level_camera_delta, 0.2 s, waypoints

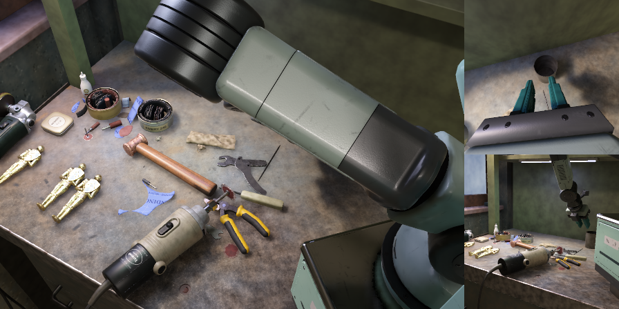R 124 675 693, 41 74 53, 82 -5 -57, 30. Camera 802, 1 77 64, 100 -2 0

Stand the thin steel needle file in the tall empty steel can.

R496533495479494515500
